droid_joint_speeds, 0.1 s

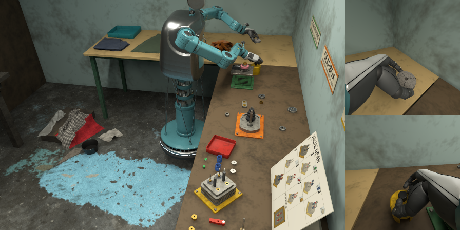R joints 67 -7 -89 74 8 -69 134, 536 178 87, 28 59 -75, 90 -43 -1, 22, tips 16 21 106, 17 72 108, 7 44 74. L joints 73 73 -80 129 20 -83 151, 521 356 198, 67 -22 -71, -32 -95 -1, 35, tips 15 -12 124, 15 -79 125, 7 -45 63. Torso joints 307. Base. Camera 458 -1973 1086, -23 78 -58, 97 24 -5

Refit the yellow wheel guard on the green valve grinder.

[-0.05, -0.02, -0.02, -0.09, -0.05, 0.08, 0.02, 0.75, 0.000, 0.000, 0.000, 0.000, 0.000, 0.000, 0.000, 0.000, 0.000, 0.00, 0.00, 0.00, 0.00, 0.00, 0.00, 0.00, 0.79, 0.000, 0.000, 0.000, 0.000, 0.000, 0.000, 0.000, 0.000, 0.000, 0.000, 0.000, 0.000, 0.00]
